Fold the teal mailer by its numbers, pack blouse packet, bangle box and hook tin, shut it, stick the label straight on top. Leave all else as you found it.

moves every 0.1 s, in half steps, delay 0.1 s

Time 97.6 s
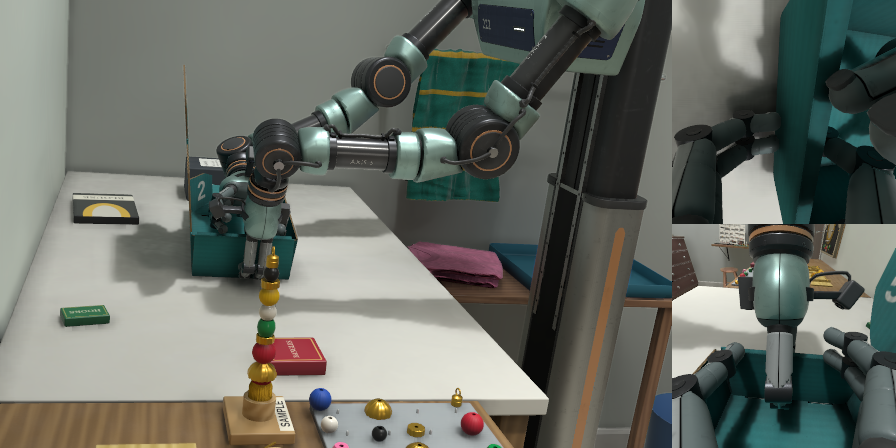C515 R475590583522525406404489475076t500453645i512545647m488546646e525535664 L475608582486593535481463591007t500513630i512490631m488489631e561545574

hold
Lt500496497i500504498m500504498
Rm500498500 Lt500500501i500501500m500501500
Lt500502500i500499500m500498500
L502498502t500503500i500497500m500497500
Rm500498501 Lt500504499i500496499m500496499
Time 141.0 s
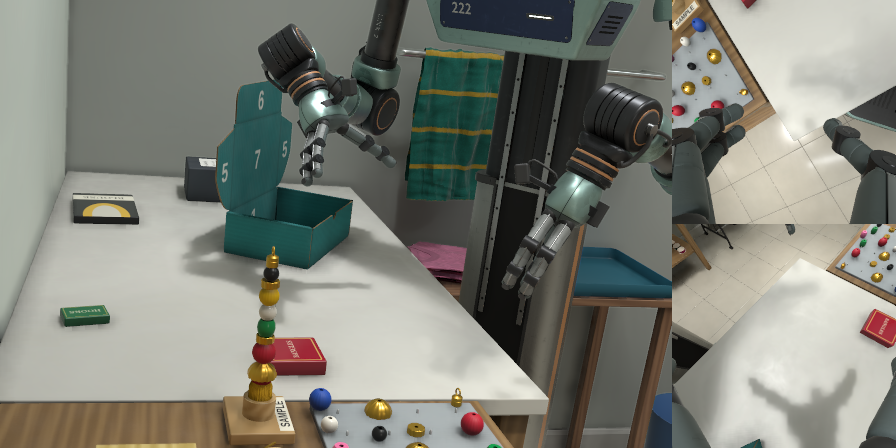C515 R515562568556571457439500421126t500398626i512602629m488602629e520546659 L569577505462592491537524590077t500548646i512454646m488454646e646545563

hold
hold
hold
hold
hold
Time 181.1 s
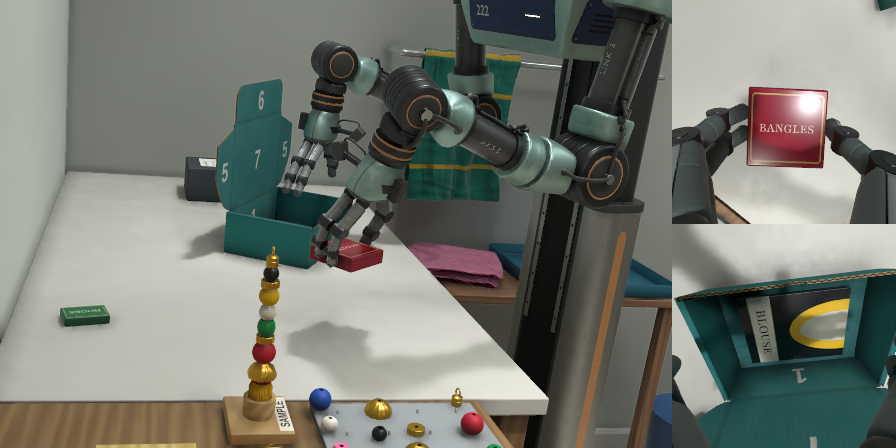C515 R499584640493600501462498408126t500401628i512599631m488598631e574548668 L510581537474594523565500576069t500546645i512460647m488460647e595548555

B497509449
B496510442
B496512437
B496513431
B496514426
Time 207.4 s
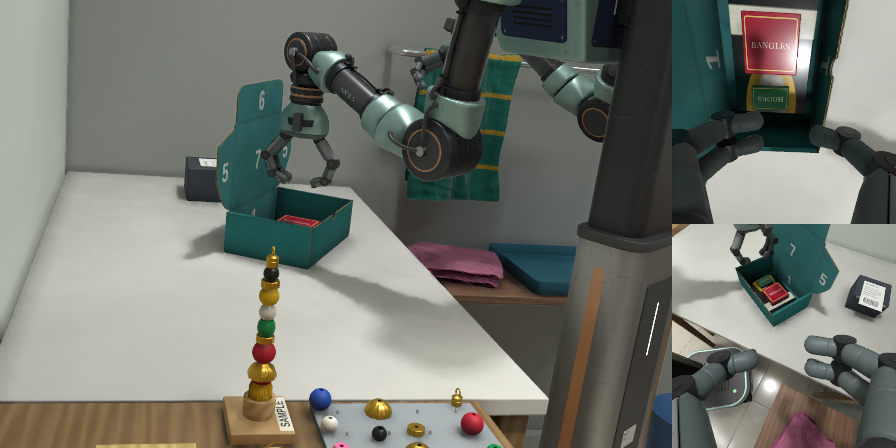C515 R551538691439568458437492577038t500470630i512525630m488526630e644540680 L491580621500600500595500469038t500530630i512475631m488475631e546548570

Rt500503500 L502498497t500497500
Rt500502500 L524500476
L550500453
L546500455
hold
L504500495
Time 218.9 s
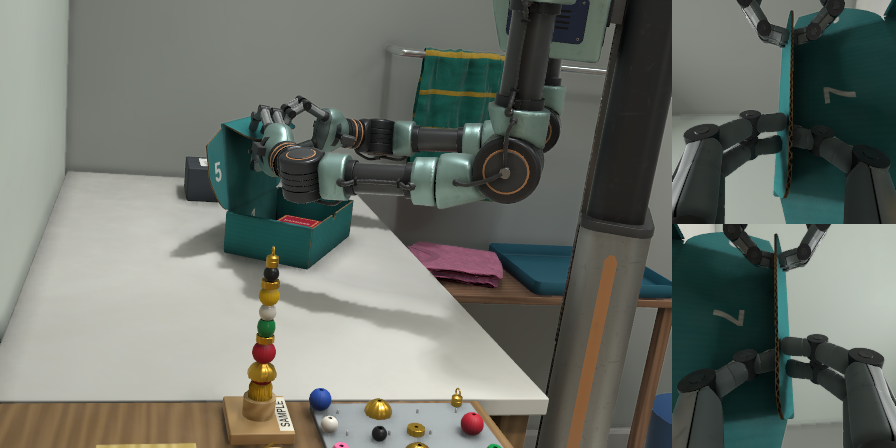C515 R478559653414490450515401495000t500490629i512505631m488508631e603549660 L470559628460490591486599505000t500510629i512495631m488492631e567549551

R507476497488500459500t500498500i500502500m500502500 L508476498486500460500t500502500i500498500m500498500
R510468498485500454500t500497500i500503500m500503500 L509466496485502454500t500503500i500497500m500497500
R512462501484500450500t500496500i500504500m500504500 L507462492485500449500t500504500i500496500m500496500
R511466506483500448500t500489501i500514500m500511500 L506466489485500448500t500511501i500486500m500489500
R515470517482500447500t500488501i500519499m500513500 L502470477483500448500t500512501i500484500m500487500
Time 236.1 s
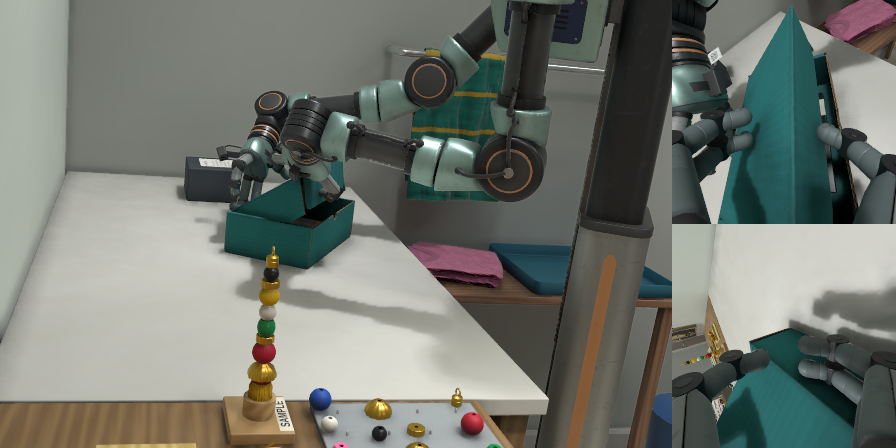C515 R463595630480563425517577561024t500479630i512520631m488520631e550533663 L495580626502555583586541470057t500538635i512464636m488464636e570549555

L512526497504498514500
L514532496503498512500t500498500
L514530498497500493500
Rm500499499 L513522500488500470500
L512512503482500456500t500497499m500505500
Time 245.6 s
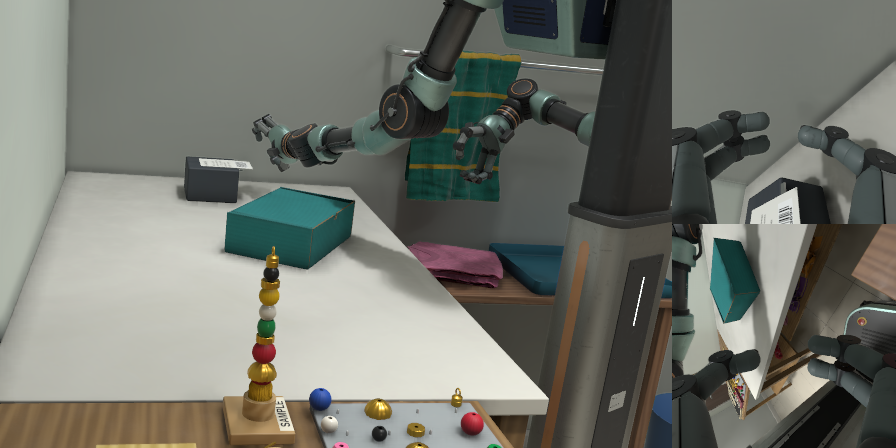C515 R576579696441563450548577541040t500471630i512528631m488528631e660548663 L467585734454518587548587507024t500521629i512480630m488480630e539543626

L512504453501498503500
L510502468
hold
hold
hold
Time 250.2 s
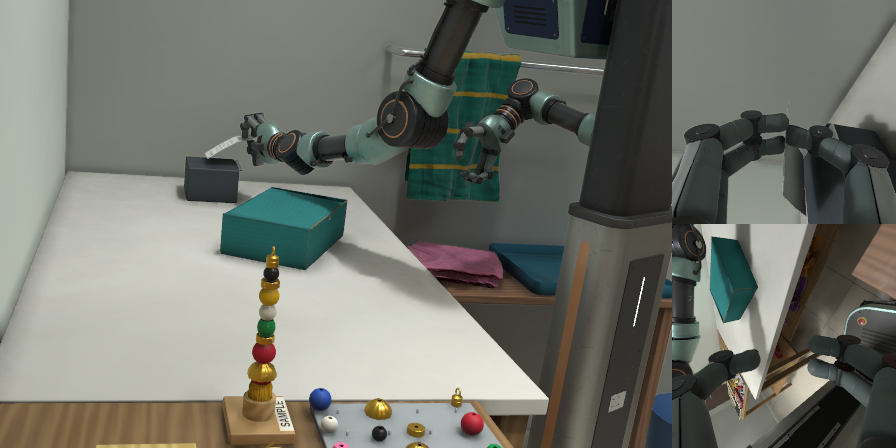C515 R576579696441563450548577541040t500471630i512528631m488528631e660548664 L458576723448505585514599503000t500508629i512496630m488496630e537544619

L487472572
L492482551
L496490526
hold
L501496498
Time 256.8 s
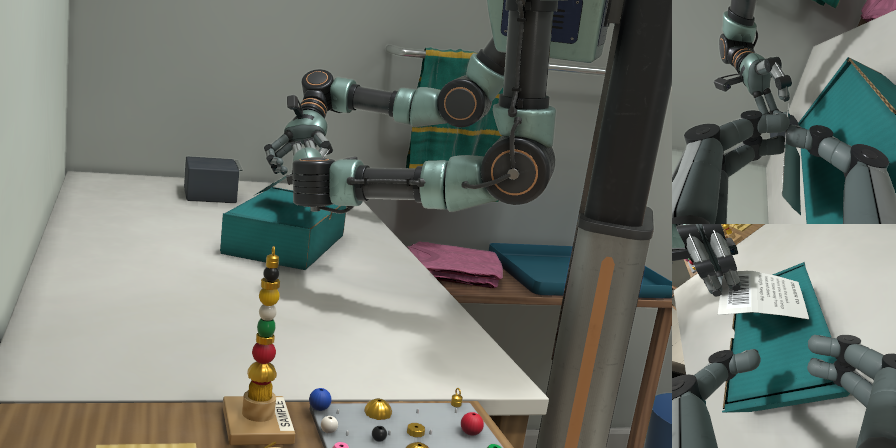C515 R486581658487556418409525532040t500471630i512528631m488528631e568540677 L495575634494512599533594491000t500509629i512496629m488496630e571549549

R496498502504496507500
L502498499
R502498499500500500500 Lt500494498
hold
hold
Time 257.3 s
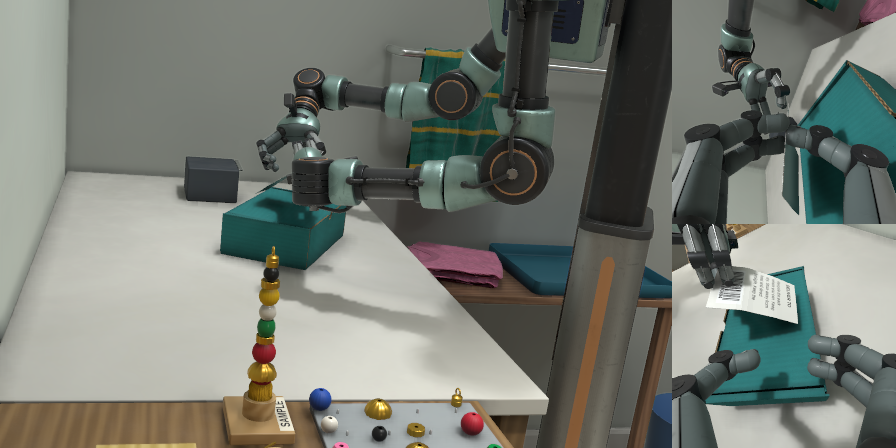C515 R484581659487556418405517527040t500471630i512528631m488528631e565538678 L495575634495512599533594490000t500509629i512496629m488496630e570549549

L500498500
L500500500
hold
hold
L499498498499500498500
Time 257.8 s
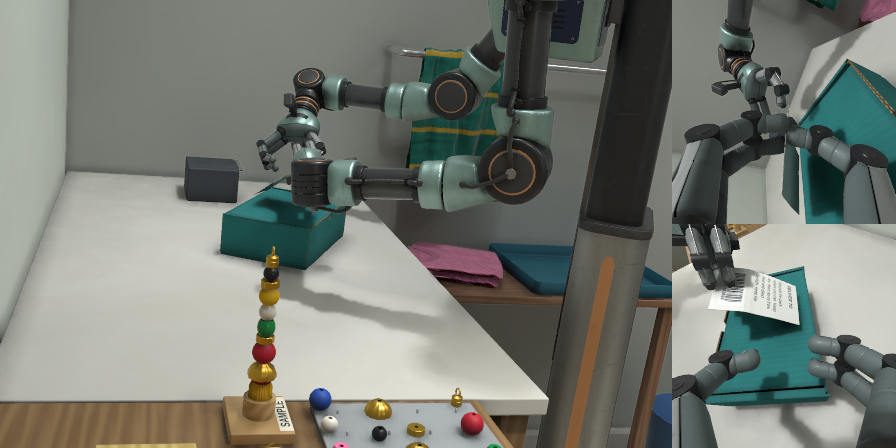C515 R484580659487556418405518527040t500471630i512528631m488528631e565538678 L495575634495512599533594491000t500509629i512496629m488496630e570549549

L494498501498502492500
L488500504496504484500
L482504505492506477500
L480510506490508472500
L488516504490506469500
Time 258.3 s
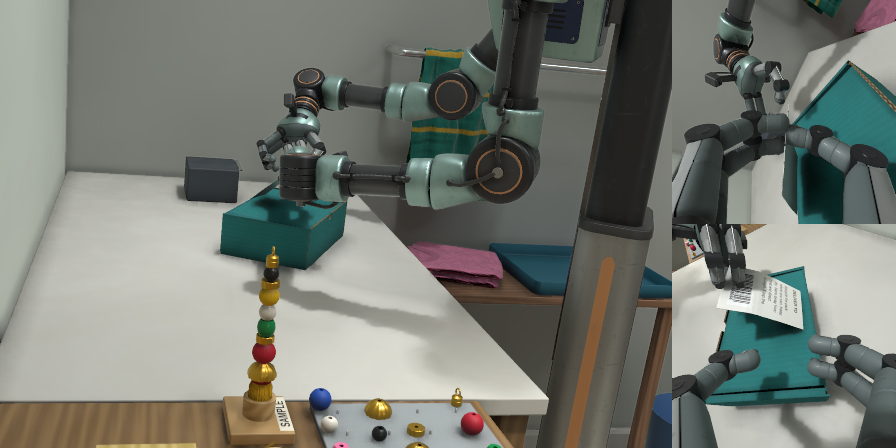C515 R484581659487556418405518527040t500471630i512528631m488528631e565538678 L492576635500516599544588486000t500509629i512496629m488496630e566549550

L502520499491502471500
R499498498501500506500 L512518496490500472500
R495500496504500512500 L515512494490500472500
R488500495508502523500 L512508496492500477500
R483502493510502533500 L505508497492500481500
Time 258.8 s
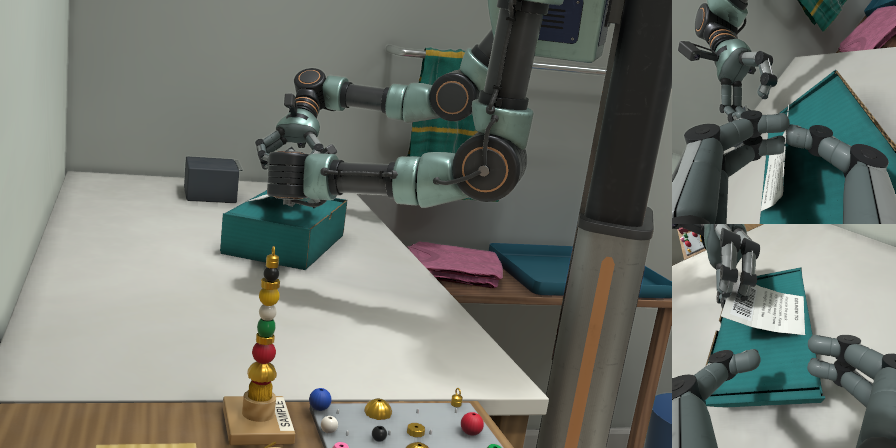C515 R482581659484557420405512527040t500471630i512528631m488528631e566539677 L492581634507523597566572478000t500509629i512496629m488496630e561549551

R480504492511502537500 L504508498493500483500
R479504491511502537500 L504506498494500485500i500510492
R480506488510502531500 L504508500493500483500
R484510483508500523500 L504510500493500479500
R488514477502500512500 L504510498491500475500
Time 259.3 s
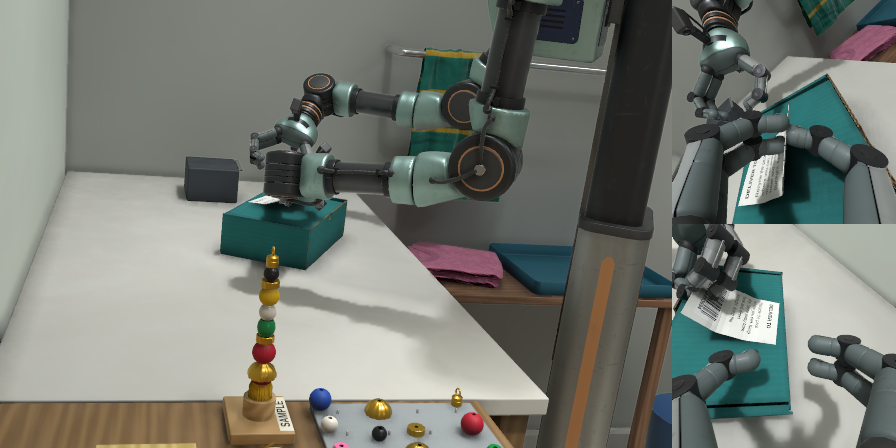C515 R476582656465556425406479528040t500471630i512528631m488528631e571542673 L493584634511528595576559474000t500509629i512496629m488496630e560549552

R492518472500500504500 L504512498491500473500
R496512480 L502508499493500483500
hold
L504496498500500500500
hold
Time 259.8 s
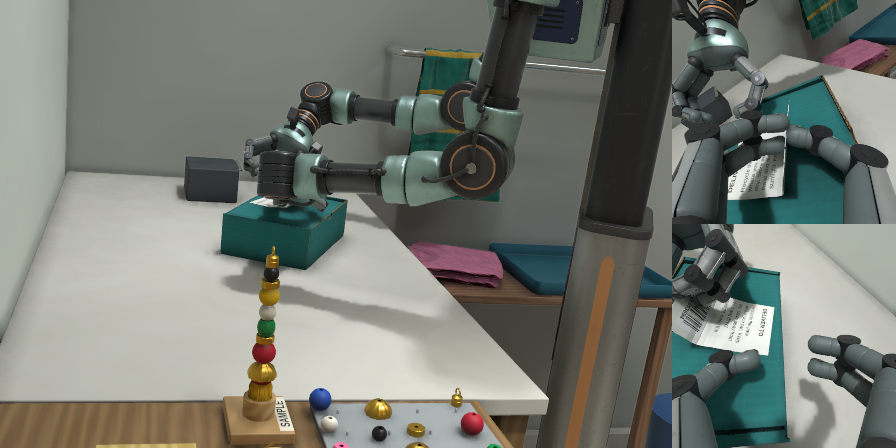C515 R474586652463556425407476528040t500471630i512528631m488528631e571542670 L494586634516531594584545471000t500509629i512496629m488496630e557549552

L502498499
hold
L503498501500498500500
L504498503500494500500
L504498507500490500500
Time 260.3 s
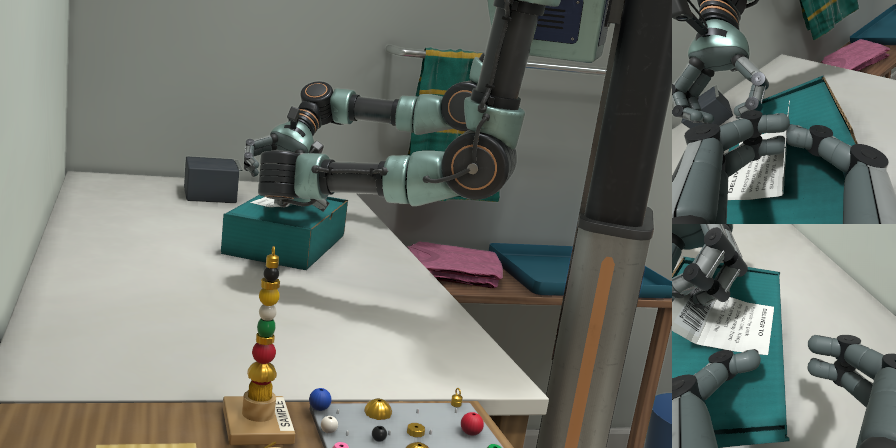C515 R474586652463556426407476528040t500471630i512528631m488528631e571542670 L494586634514531594585545473000t500509629i512496629m488496630e558549552

L505498509500488500500
L506498508500488500500
hold
hold
hold
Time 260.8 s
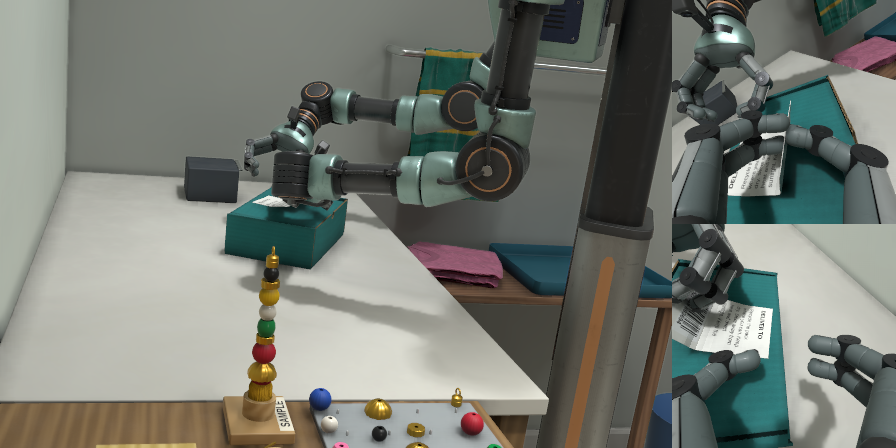C515 R475585652463556425407476528040t500471630i512528631m488528631e571542670 L494586636507531595587545479000t500509630i512496629m488496630e563549553

L501500502500496500500
L502498504500492500500
L503498505500490500500
L505498504500492500500
L504498503
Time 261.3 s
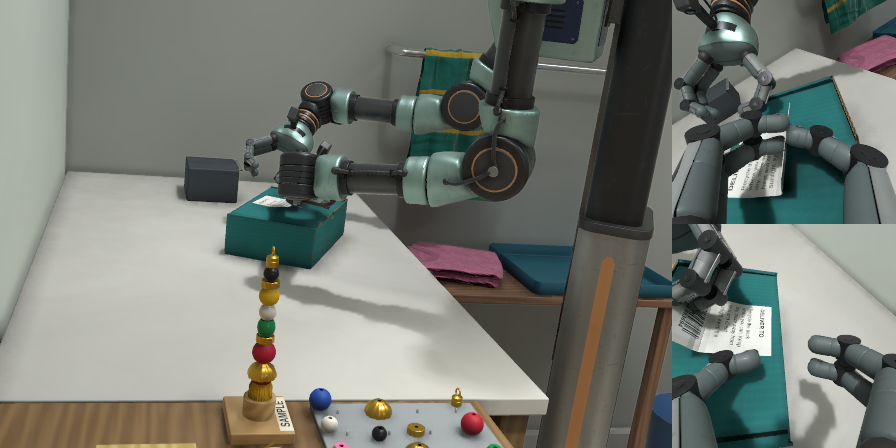C515 R474585652463556426407476528040t500471630i512528631m488528631e571542670 L494586637502531595588545483000t500509630i512496629m488496630e565549554

L503498501501498502500
hold
hold
R497502490
R492506480
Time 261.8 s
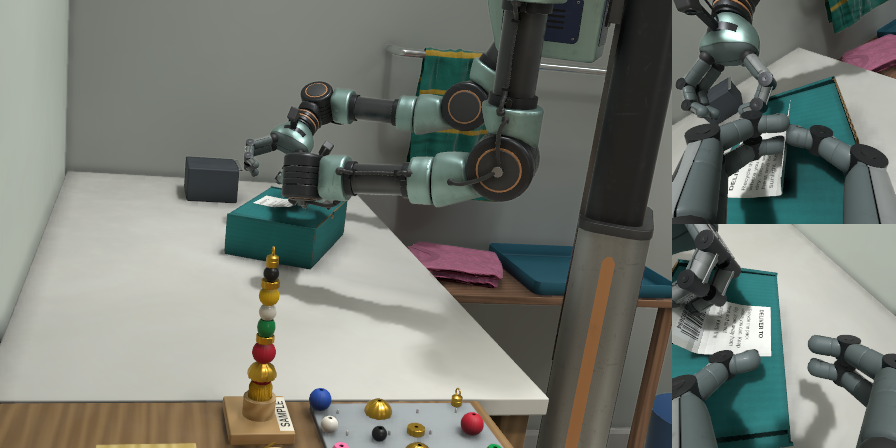C515 R474586652463556426407476528040t500471630i512528631m488528631e570542669 L494586637501530595588546485000t500509630i512496629m488496630e567549554

R487512471
R486516469 L500500500
R491518478
R495516487 L500500500
R499516494 L500500500
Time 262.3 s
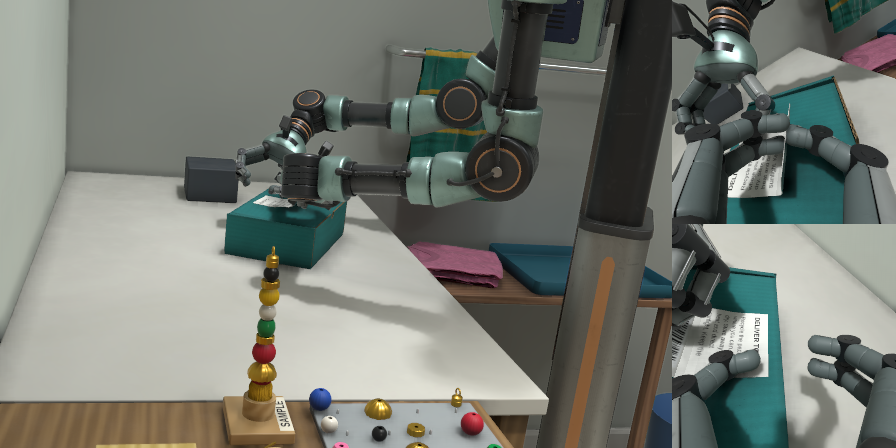C515 R471590646463556425407476528040t500471630i512528631m488528631e567541666 L494586637501530595588546485000t500509630i512496629m488496630e566549554

R500516496
R502512499
L500500500
hold
hold
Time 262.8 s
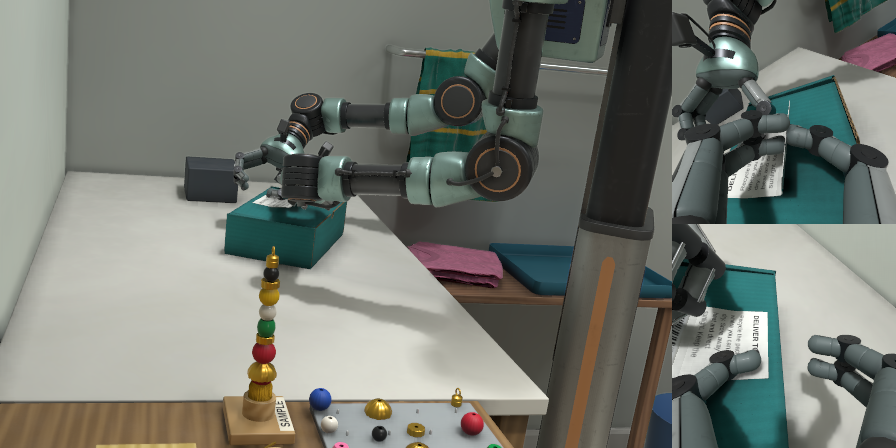C515 R471591645464556425407477528039t500472629i512528631m488528631e566540666 L494586637501530595588546485000t500509630i512496629m488496630e566549554

hold
Lt500497499i500505497m500503498
Rt500499501 L498498501t500501500i500501500m500501500
L496498500t500502500i500498500m500498500
L496498500t500503500i500497500m500497500
Rt500498501 L496496502t500504500i500495500m500495500
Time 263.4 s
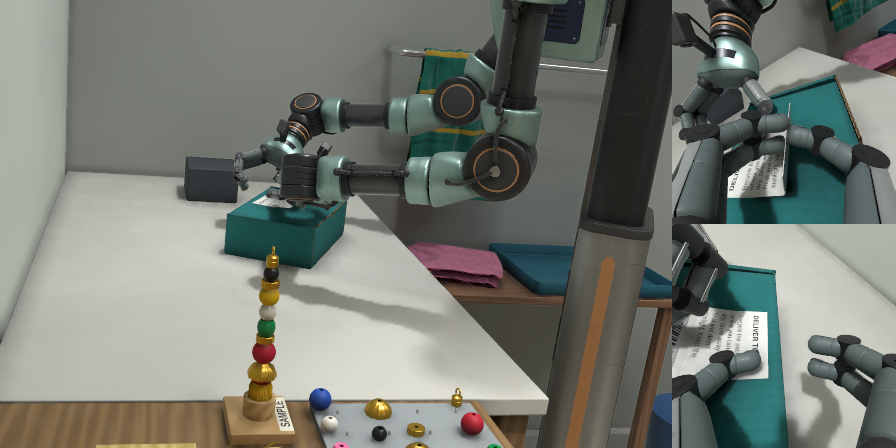C515 R471591645464556425407478528040t500471629i512528631m488528631e566540666 L494586637501530595588546485000t500510630i512496629m488495631e565549554

L495496503499502498500t500508500i500491501m500490500
L482490505500510496500t500510501i500490501m500490500
L467486506498516492500t500509501
L457482509497516490500t500507500
L460480510496512488500
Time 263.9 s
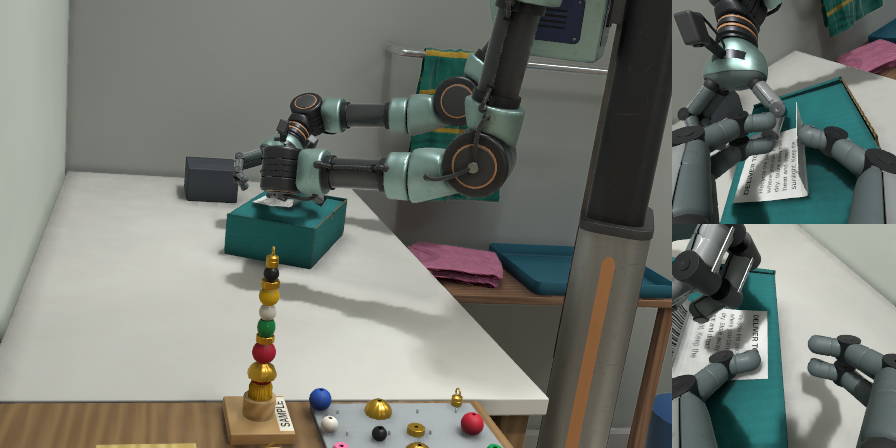C515 R470591645464556425407478528040t500471629i512528631m488528631e566540666 L489584638509531595588542478020t500522630i512485630m488484631e558549555

R506510499 L468472508496508488500t500501499i500499500
L476464506497504490500t500499499
L486454503497500495500t500497498
L496448502t500496499
L503458501t500495500
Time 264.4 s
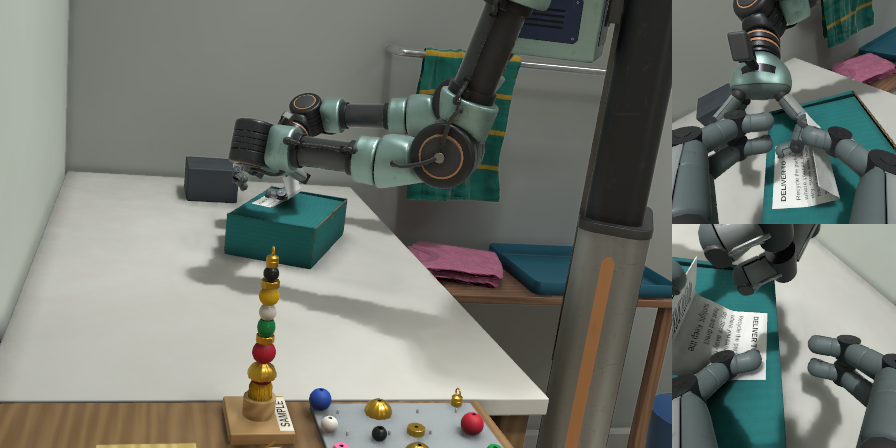C515 R470591645464556425407477528039t500472629i512528631m488528631e566540666 L482575640516533593590534472023t500523629i512484630m488483631e546547558

Rt500497501 L503468501
L500482500
Rt500496501
hold
Rt500496501
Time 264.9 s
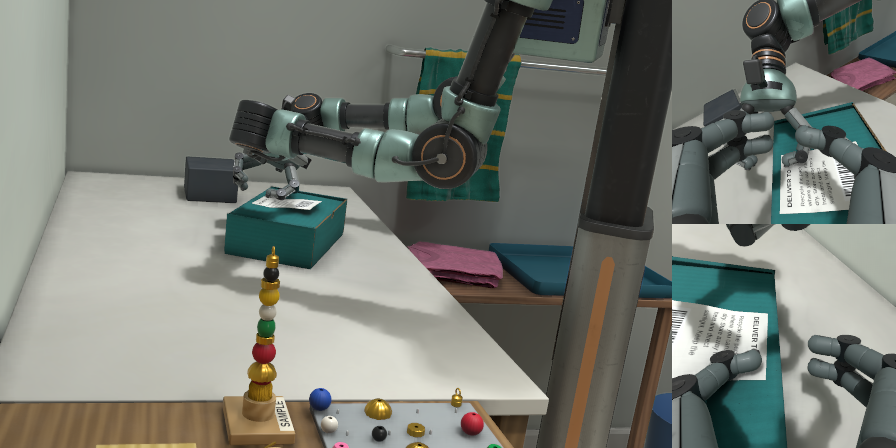C515 R470591645464556425407477528039t500472629i512528631m488528631e566541666 L482570640516533593590534472018t500519629i512483630m488483631e547547558

Rt500496501
hold
Rt500496501
Lt500499500i500501500m500502500
Rt500495501 L509506495495500494500
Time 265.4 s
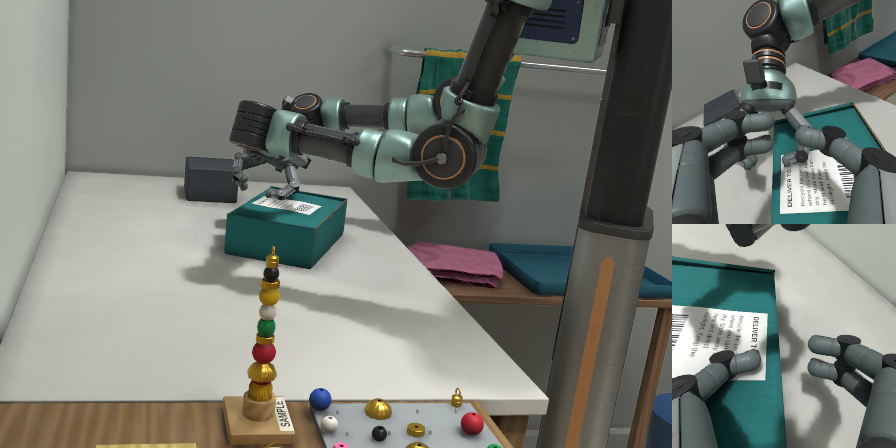C515 R470591645464556425407477528039t500472629i512528631m488528631e566541666 L482570640516532593590534473018t500519629i512483630m488483631e547547558

L517516489485498485500t500500501m500501500
L526526482474496475500t500498499i500501499m500502499
L534538475463496468500t500499500i500500501m500501500
L533546481466496470500t500498499i500501500m500501499
L524552490475498479500t500496498i500503499m500503499
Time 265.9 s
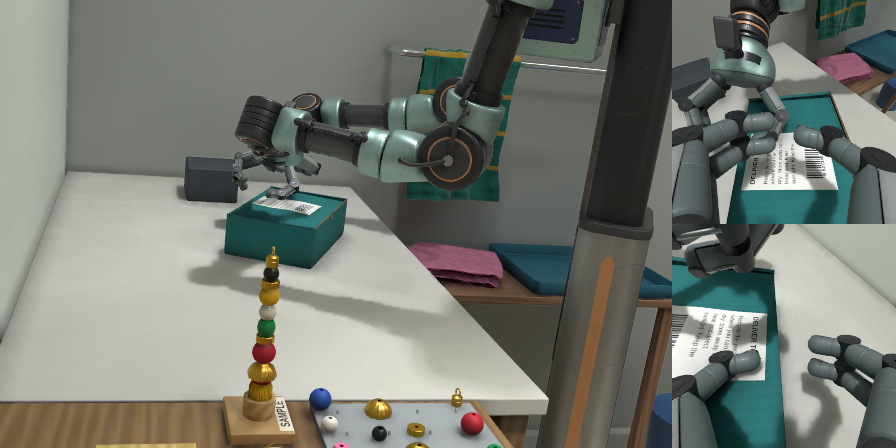C515 R470591645463556425407477528040t500471629i512528631m488528631e566540666 L488578635522549584595507471015t500517629i512484630m488485630e550548559

Rt500495502 L514550497486500487500t500499500i500501500m500500501
L508546503m500499501
L504536503i500499501
L503526501t500501501
L500520500
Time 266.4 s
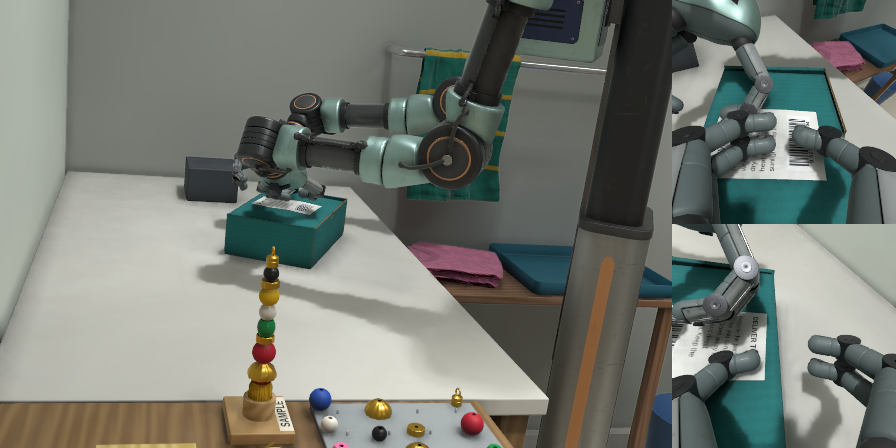C515 R470591645463556425407477528040t500471629i512528631m488528631e566540666 L490590635525553581595500470013t500516629i512485631m488485631e549548560

L501520502
L502514499
L504512498
Lm500498502
Lm500497503
hold
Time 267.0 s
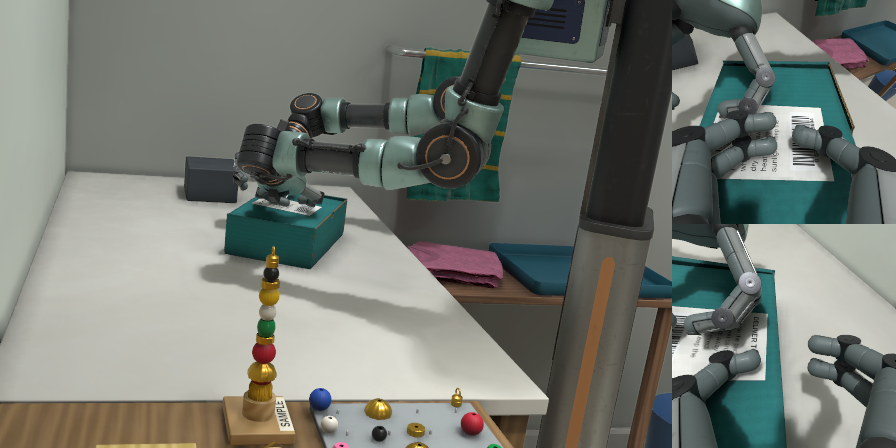C515 R470591645463556425407477528040t500471629i512528631m488528631e566540666 L490591636525553581595501470013t500516629i512485631m488487629e549547560

Lm500496504
hold
Lm500495504
hold
Lm500494505
L507500496
L511488494
L523484492m500495504
Rt500495502 L536486490m500499501
L540498490m500502498
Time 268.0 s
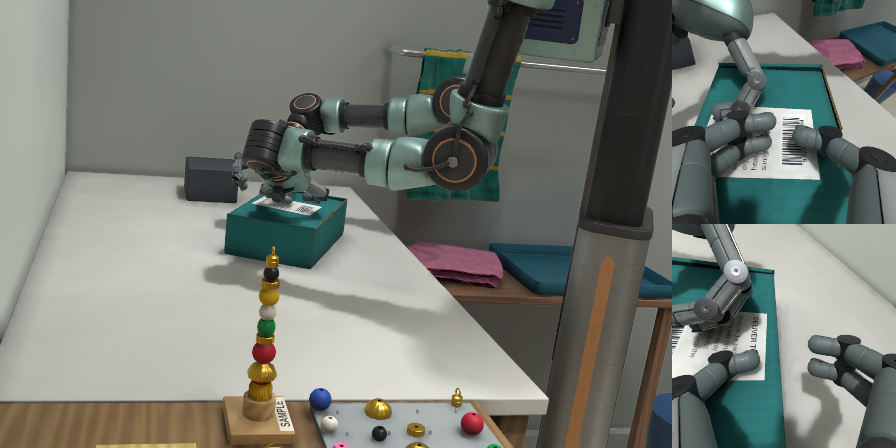C515 R470591645463556425407477528040t500471629i512528631m488528631e566541666 L494589634525553581596500470016t500516630i512485631m488481634e554548559

L534508491m500503497
L521514493m500503497
L512518496
L505516497
hold
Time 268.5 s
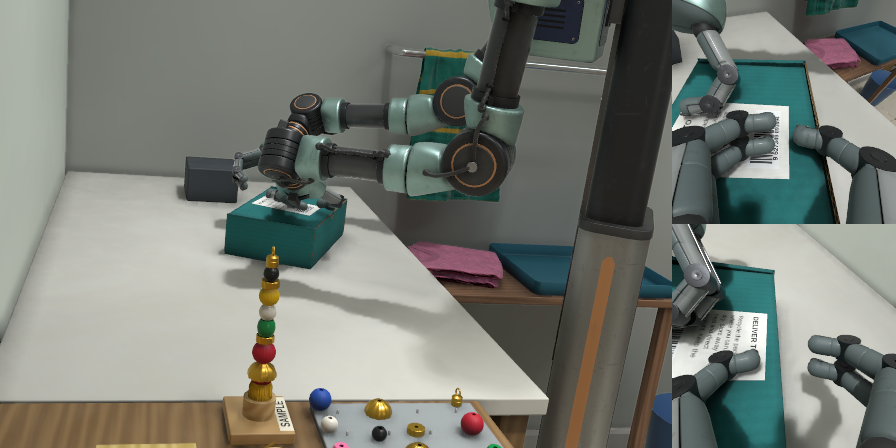C515 R470591645463556425407477528040t500471629i512528631m488528631e566540666 L499591633525552581596501471014t500516630i512485631m488485630e558549558

Lm500500501
hold
Lm500500502
hold
hold
Lm500500502
hold
Lm500500503
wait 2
R507500501t500490503i500505501m500505501 L506502495t500506500i500494500m500493502
R509488504t500488503 L504492491t500514500i500485500m500484502
R517474511502500499500t500489502 L500476482497498499500t500517502i500483501m500479502
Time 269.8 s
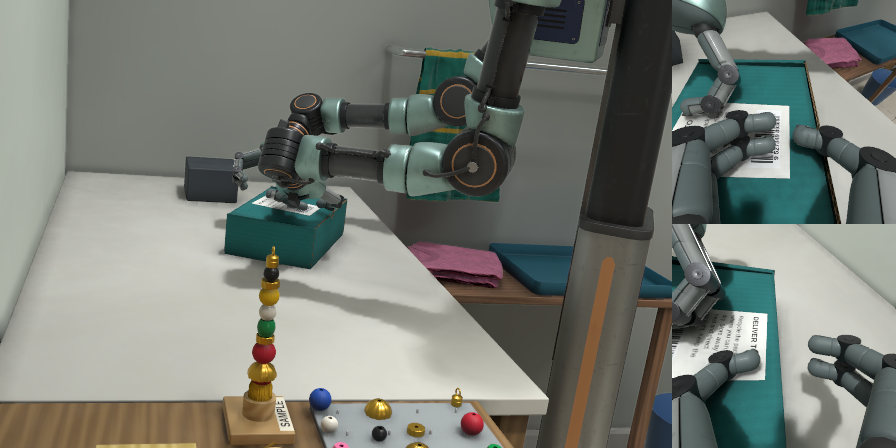C515 R470591645463556425407477528042t500470630i512529631m488529631e566541666 L499591633525553581596501470016t500517630i512484631m488484631e558549558

R526462520502500499500t500496500 L496460471496498500500m500480501
R549460533503500494500t500504499 L490460451492498502500t500506501m500493500
R568462543505500488500t500506499 L485462433490498503500m500500499
R574466547505498484500t500505499 L484466427488498504500m500503499
R574468547507498483500 L482468428488498504500
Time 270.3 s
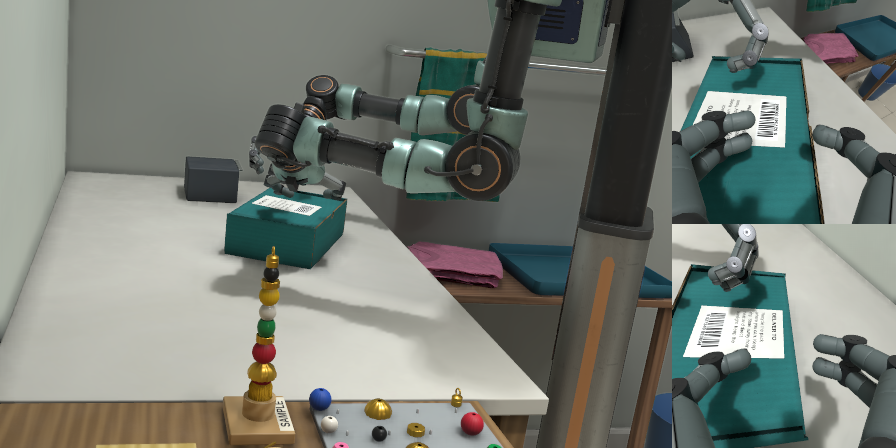C515 R480583653466560427406481528052t500463632i512533632m488533632e575544668 L497583623523558578596500472051t500534631i512468632m488465632e558549549

R575468549507498483500 L482468428486498503500
R575470549505498484500 L482466426486498503500m500501500
R578468549505498484500 L482466426487498505500
R573468545506498486500 L483468430488498504500
R562474537504498486500 L486472439490500503500
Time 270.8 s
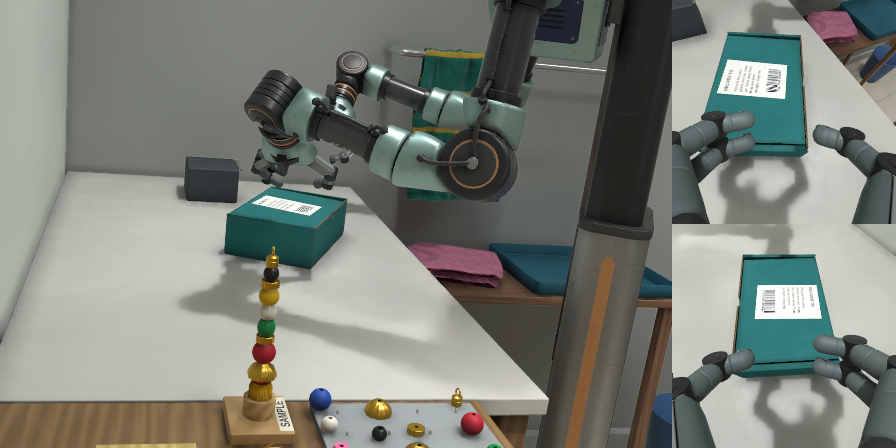C515 R502574667478569431404495526050t500466631i512533632m488533632e590546682 L491574601519568570597500474050t500534631i512467632m488467632e552545526

R547480529503498489500 L491480453492500502500
R524490517 L497490477
L500496491
R502498499
hold
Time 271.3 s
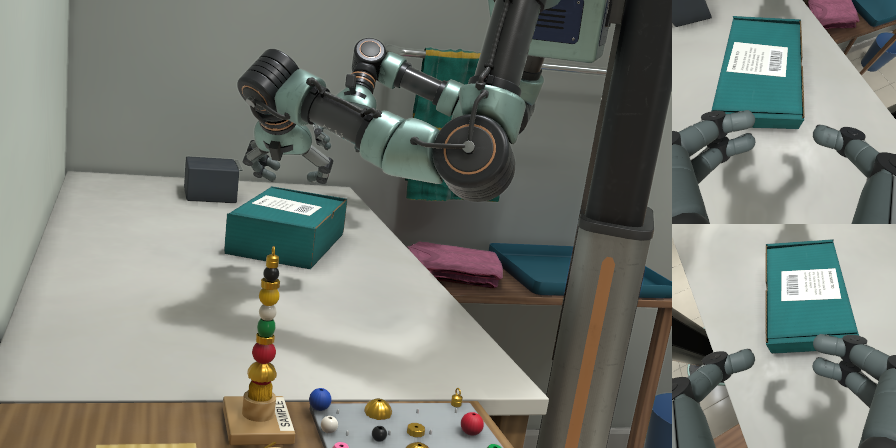C515 R510571672482572433403500525050t500466631i512533632m488533632e594544687 L489571593518572567597500475050t500534631i512467632m488467632e549542518

hold
hold
hold
hold
hold
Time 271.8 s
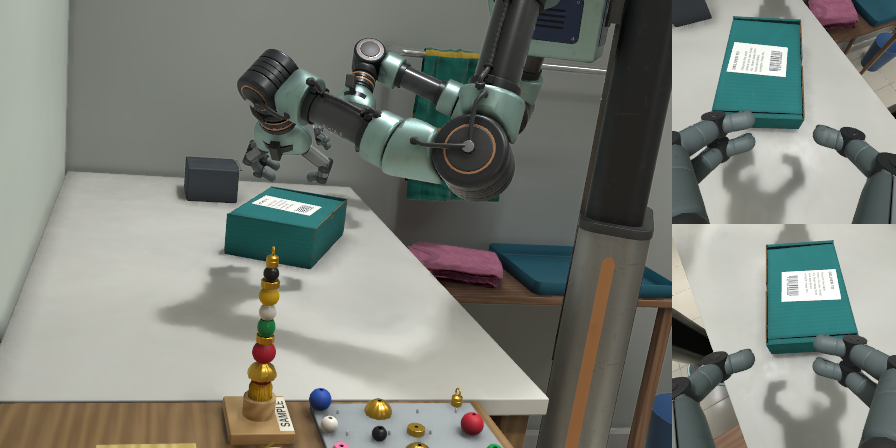C515 R510571672482572432403500525050t500466631i512533632m488533632e594544687 L489571593518572567597500475050t500534631i512467632m488467632e549542519

hold
hold
hold
hold
hold
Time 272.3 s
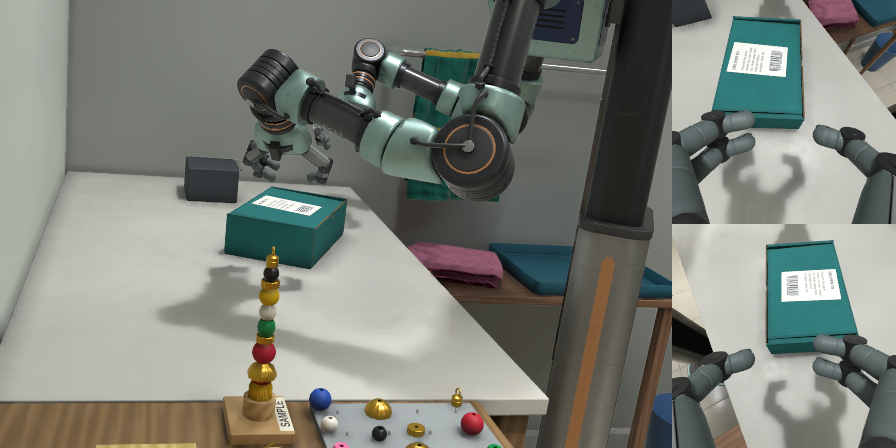C515 R510571672482572432403500525050t500466631i512533632m488533632e594544687 L489571593518572567597500475050t500534631i512467632m488467632e549542519

done
